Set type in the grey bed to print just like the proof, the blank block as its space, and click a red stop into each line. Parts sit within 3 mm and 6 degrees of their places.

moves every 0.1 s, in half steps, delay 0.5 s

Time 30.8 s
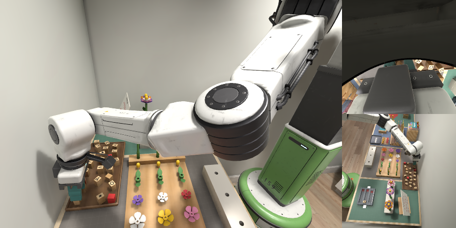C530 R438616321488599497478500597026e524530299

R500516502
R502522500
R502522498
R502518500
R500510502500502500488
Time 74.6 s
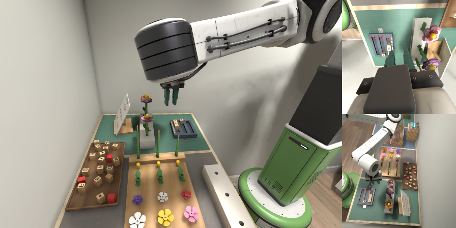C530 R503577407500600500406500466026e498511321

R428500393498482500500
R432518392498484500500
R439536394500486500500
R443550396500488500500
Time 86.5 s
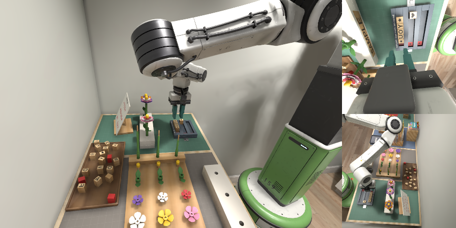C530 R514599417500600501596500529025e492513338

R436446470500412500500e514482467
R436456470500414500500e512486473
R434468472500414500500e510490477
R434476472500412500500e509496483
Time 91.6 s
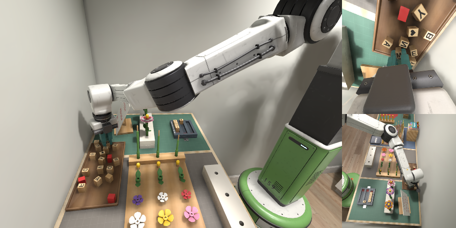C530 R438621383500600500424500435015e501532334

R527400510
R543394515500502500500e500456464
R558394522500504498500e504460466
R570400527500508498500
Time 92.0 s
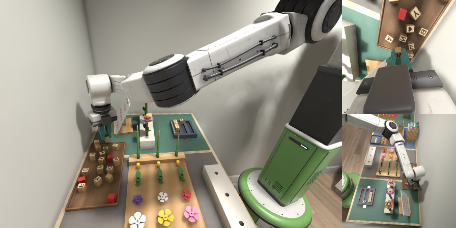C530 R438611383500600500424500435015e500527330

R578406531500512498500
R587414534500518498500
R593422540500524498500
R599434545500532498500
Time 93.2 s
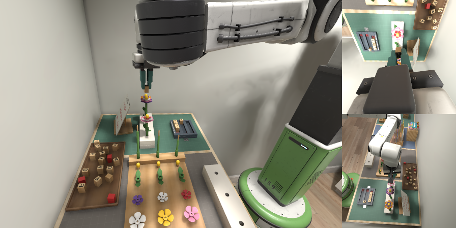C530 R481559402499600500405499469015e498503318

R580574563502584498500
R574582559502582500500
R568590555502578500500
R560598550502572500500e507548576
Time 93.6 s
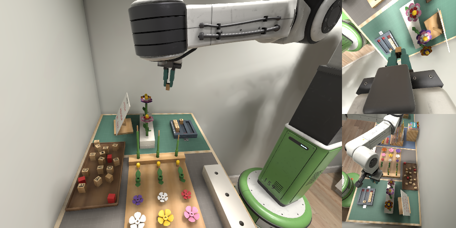C530 R503561416499600499402499521015e493504331

R551602543500566500500e513550567
R536596530500550500500
R523584520502532500500
R513568511502518500500
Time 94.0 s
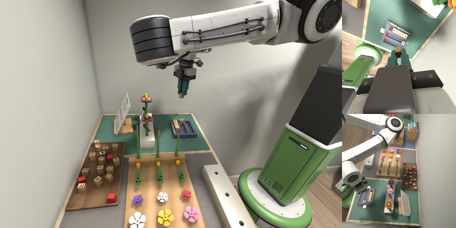C530 R520577429500600500433500574015e490512349

R509554507500510500500
R504542504500506500500
R502534502
R500528500
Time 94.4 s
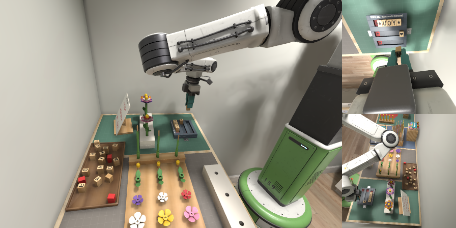C530 R531598438500600500474500597015e492521364

R500524500
R500518500
R500508500
R500502500
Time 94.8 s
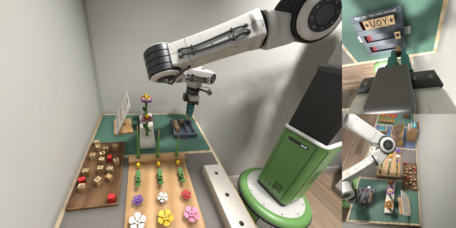C530 R533611440500600500484500599015e494527368

hold
hold
R500500500
hold
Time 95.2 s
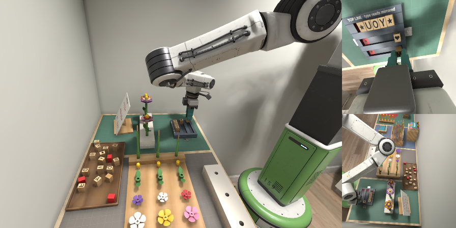C530 R533616440500600500484500599015e496530368

hold
R500498500
R500496500
R500498500
R502504500
R502510500
R500512500
R500512500
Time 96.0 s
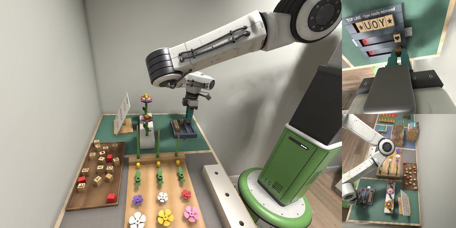C530 R533616440500600500484500599015e496530368

R500510504
R500508506500500500510
R500504504500500500504
hold
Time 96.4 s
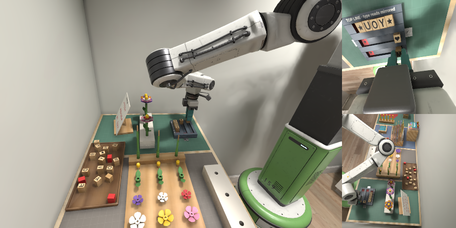C530 R533617440500600500484500599015e496530368

hold
hold
hold
R500498500
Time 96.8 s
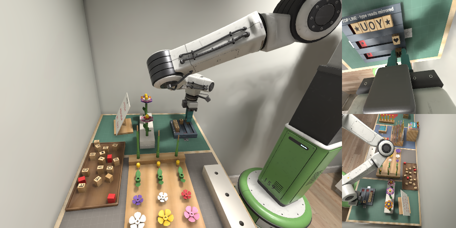C530 R533619441500600500484500599015e497532369

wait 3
R500484500500500500507
R496466500
R490444499
R482424495
R465404492e476444476
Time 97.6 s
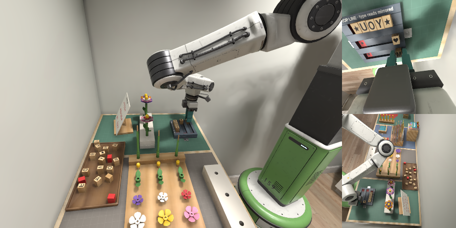C530 R533619441500600500484500599019e497532369

R451394491500498500500
R435396486500496500500
R421402483498494500500
R410410480498490500500
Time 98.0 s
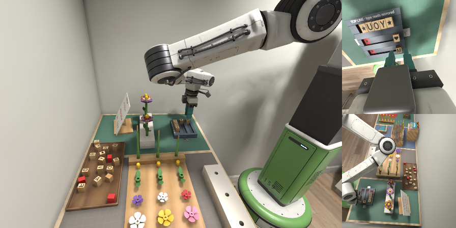C530 R532611441500600500484500599026e495528368

R406416476500486500500
R402424469500482500500
R397430463500476500500
R395440455500468500500
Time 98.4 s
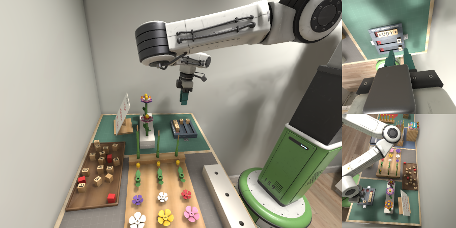C530 R522592439500600501482499598026e490514361

R396452443500460500500
R401468431500450500500e516486435
R406484418500442500500
R415504408500434500500
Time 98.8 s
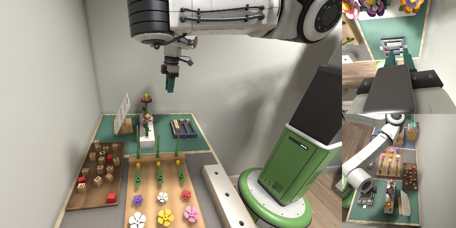C530 R500572432500600500471500596026e488499350

R427522399498428500500
R441538394498426500500
R453550393500424500500
R463562394500424500500
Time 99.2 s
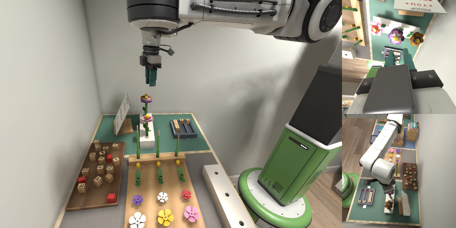C530 R481563422500600501446499584026e490492336

R471570398498426502500
R475580403498428502500
R480586407500430500500
R484594415500434500500
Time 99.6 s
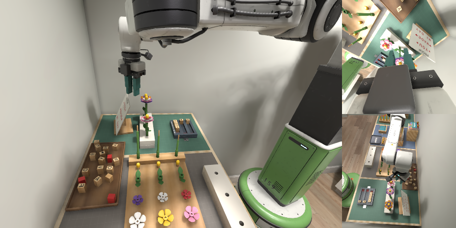C530 R463568398500600500409500541026e496494322

R487598425500442502500e538570475
R492598446500456502500
R496592466500472500500
R497576482498484500500
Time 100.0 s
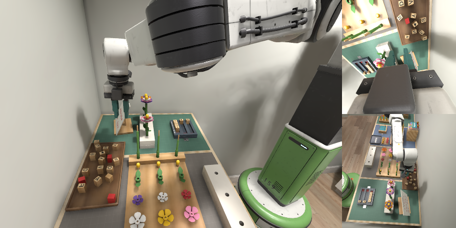C530 R458582379500600500400500493026e504503309

R497558490498492502500
R498534494500496502500
R500516498
R500506500
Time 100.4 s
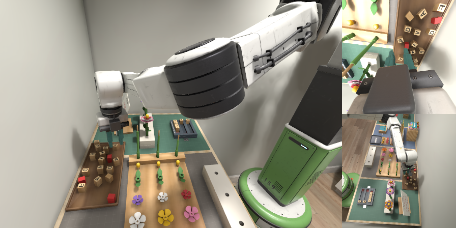C530 R455605362500600500413500450026e512517304

hold
hold
hold
hold
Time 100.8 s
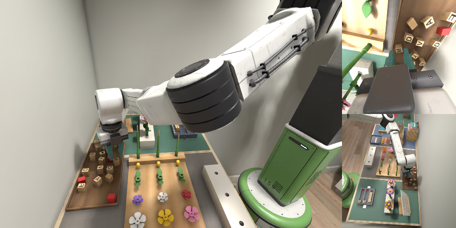C530 R454616360500600500416500445026e513524306

R500508500500498500500
R500516500
R502522500
R500522500
R500518500
R500510500500500500488
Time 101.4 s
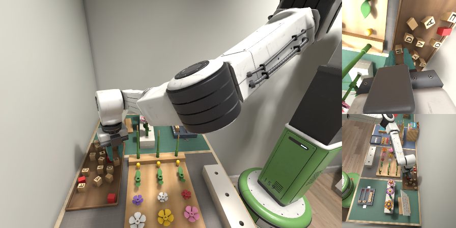C530 R454616360500600500416500445026e513525306

R500504500
hold
hold
hold
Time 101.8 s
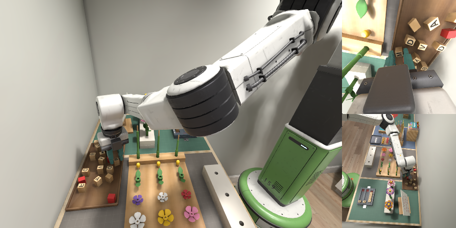C530 R454621360500600500417500445026e513527308

hold
R502500500500500500494
hold
hold
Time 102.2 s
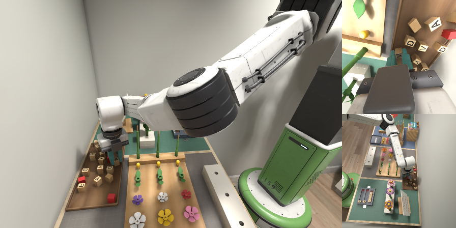C530 R454622360500600500417500445019e513528308

hold
R500488500
R500474500
R500458500
R500448500
R500434504500508500500
R503424508500518500500
R507410518500532498500
R510400525500548498500
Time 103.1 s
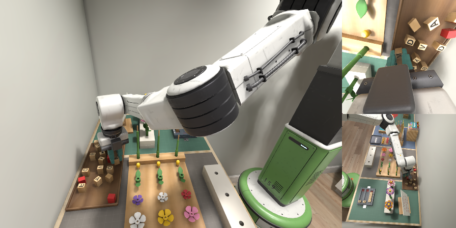C530 R454620360500600500417500445019e513527307

R515402537500568500500e482434497
R517412545500582500500e480440505
R519422549500588500500
R519430549500590500500
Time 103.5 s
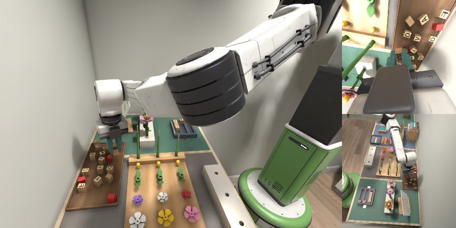C530 R455606361499600500413500450019e513519304

R522436551500590498500
R522442553500590498500
R524446554500590500500
R526450554500590500500
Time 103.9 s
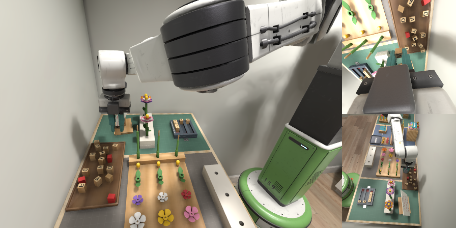C530 R457586368500600500400500494019e509505303

R530456556500590500500
R532460556500590500500
R534466556500590500500e482480531
R538470560500590500500e480486535
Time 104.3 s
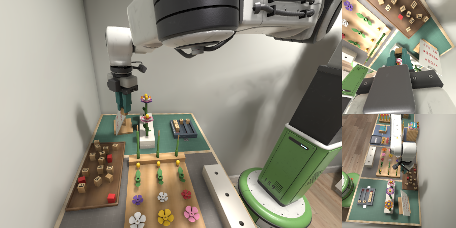C530 R462573379500600500418500557019e505494307

R544476561500590500500e479490542
R548482561500590500500
R556494562500590500500
R567506566500590500500
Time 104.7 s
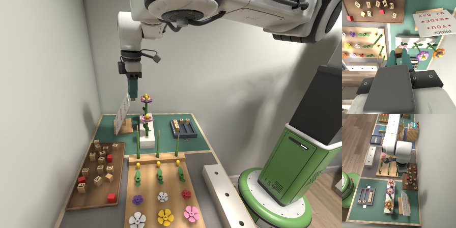C530 R468563390499600500470500596019e501486313

R579524569500588500500
R589542568500584498500
R594560562500572500500
R594574556500556500500
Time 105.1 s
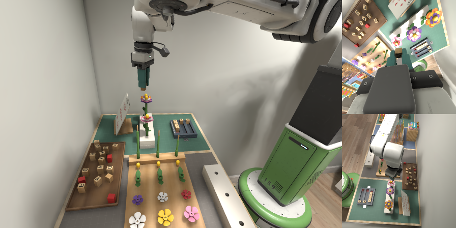C530 R476558402499600500528500596019e496483321

R590586548500540500500
R583594540502530500500
R577602535502520500500e502590560
R566608530500512500500
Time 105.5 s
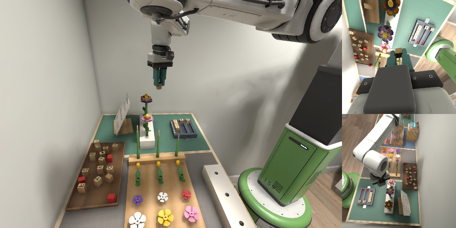C530 R493562417500600500585500553019e491486333

R548602521
R531590512
R519572507502500500500
R510556505
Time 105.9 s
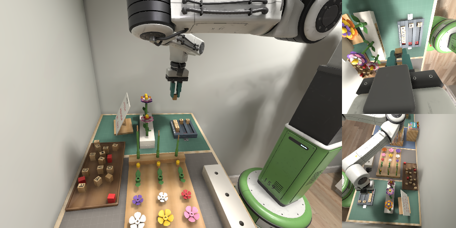C530 R512580428500600500598500522019e488498349

R504542502
R502536500
R500530500e508522499
R500524500e508520499
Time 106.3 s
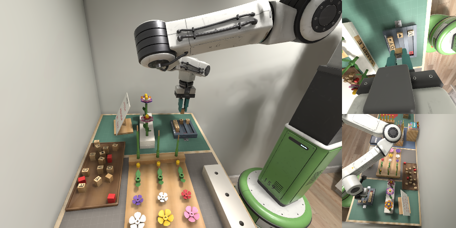C530 R523602433500600500599500517019e490515358

R500516500
R500508500
hold
R500500500
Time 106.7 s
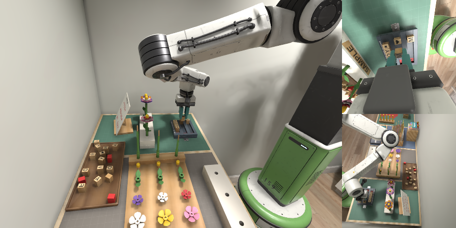C530 R524612433500600500599500516019e492522360

hold
hold
R502500500
hold
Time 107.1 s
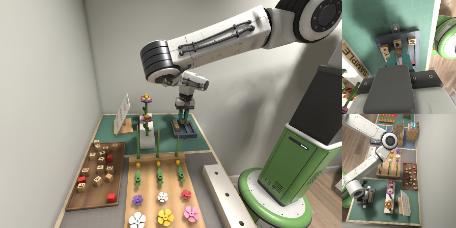C530 R524616433500600500599500516019e493525360

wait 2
R500500500
R500504500
R500508500
R500510500
R500510500
R500510500
R500510500
R500510500
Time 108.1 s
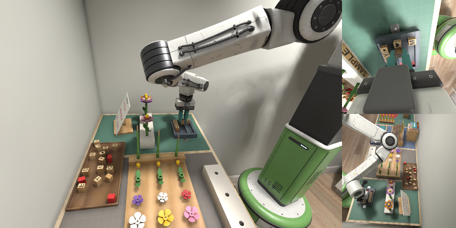C530 R524617433500600500599500516019e493525360

R500506500500500500510
R502502500500500500507
hold
R500500500
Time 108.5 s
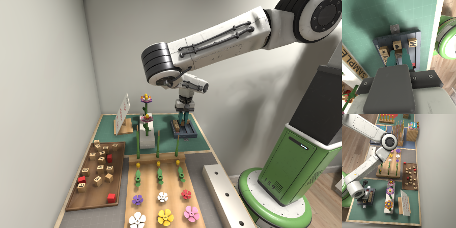C530 R524619433500600500599500516019e494526360

hold
hold
hold
hold
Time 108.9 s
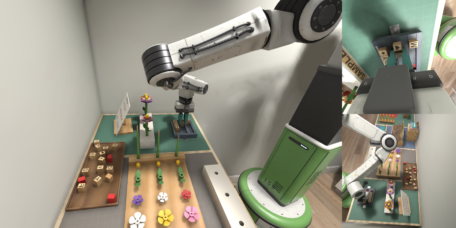C530 R524620433500600500599500516019e494527361

R500492500
R502484500
R500474500
R500464500
R496450498500498500500
R494436496500494500500e489468487
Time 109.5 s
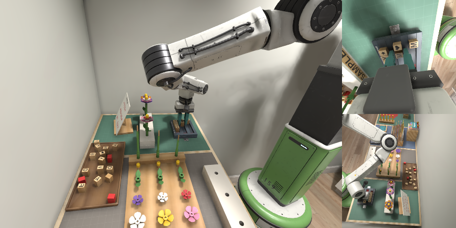C530 R524621433500600500599500516026e494527361

R485416491498486500500e486458477
R479400483498476498500
R466388474498462498500
R451386465498448498500
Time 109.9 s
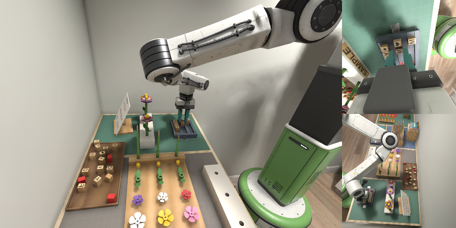C530 R524614433500600500599500517026e493524360

R439390458496436498500
R433398453496426498500e505442423
R426410447498418498500e513452423
R420422443498412496500e519462423
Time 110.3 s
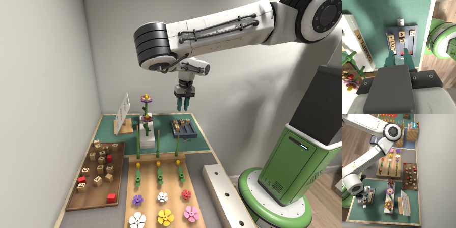C530 R520595431500600500595500530026e490515355

R416440442498410496500
R416458442498410496500
R418482442498410496500
R418498444500410496500
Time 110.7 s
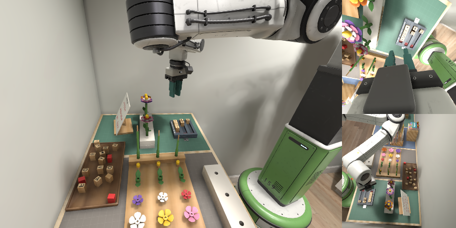C530 R507573421502600499570500571026e489501341

R416520444500410496500
R416536444502410496500
R416558446502410498500
R418574446502412498500
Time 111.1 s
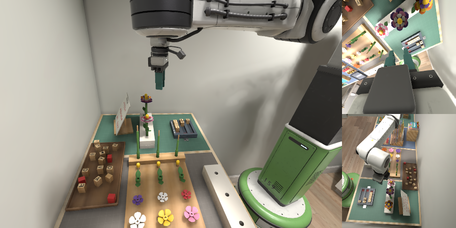C530 R490561409505600500511500599026e494494325

R422590449502418498500e519566487
R429602453502426500500e520576495
R439612460502436500500
R448616466502444502500
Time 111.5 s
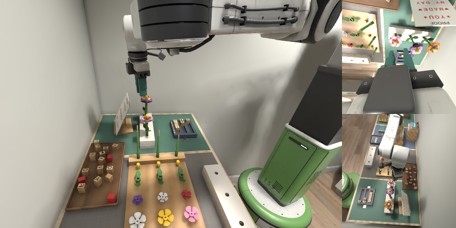C530 R472566397507600505447500585026e499497316

R462612477502460502500
R477600488500476502500
R488582495500488502500
R494562498500494502500
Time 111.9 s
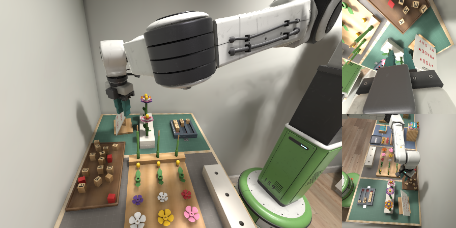C530 R456586386505599510409501541026e503510312

R498536498
R498518500
hold
R500502502
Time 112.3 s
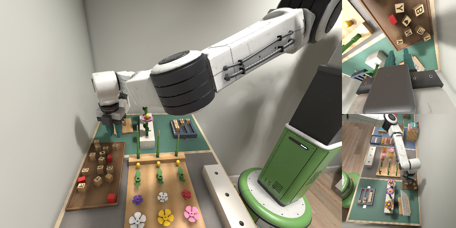C530 R449609381502599512401501515026e506523316

hold
hold
hold
R500508500
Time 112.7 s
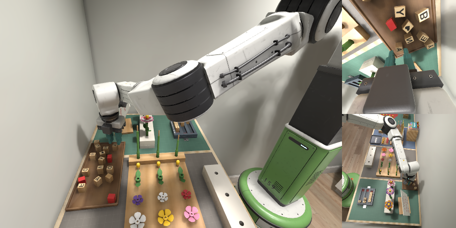C530 R448616381502599512401500514026e506528319

R500516500
R502522500
R502522500
R500518500
R500510500500500500488
R500504500
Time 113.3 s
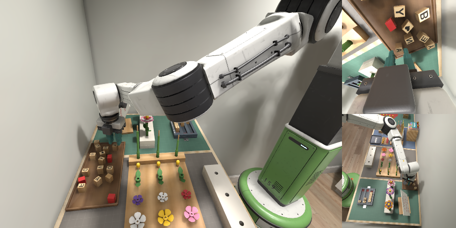C530 R448617381502599512401500514026e506529319

hold
hold
hold
hold
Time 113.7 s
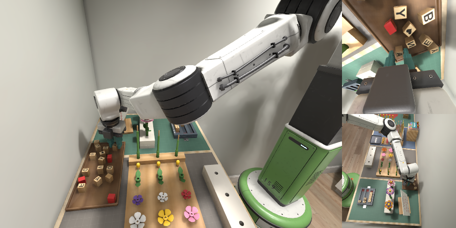C530 R448622381502599512401500514026e507531321

R500498500500500500494
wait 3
R500488500
R500474500
R500458500
R502448502
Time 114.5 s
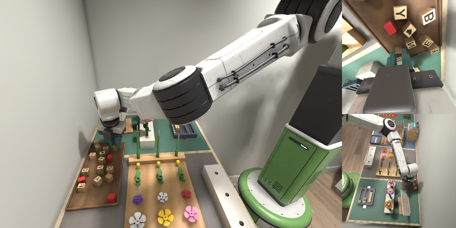C530 R448622381502599512401500514019e507531321

R502436504
R505426508
R509412511e495462480
R515400521e495460482
